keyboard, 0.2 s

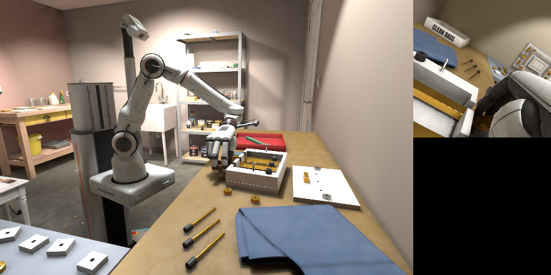R 67 346 866, -7 94 -33, -44 -33 -83, 25, tips 23 53 175, 34 90 178, 5 107 181, -13 51 146, -26 48 88. Base. Camera 385, 0 24 97, 100 2 0

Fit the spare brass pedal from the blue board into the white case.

> x15 ring -1 0 0
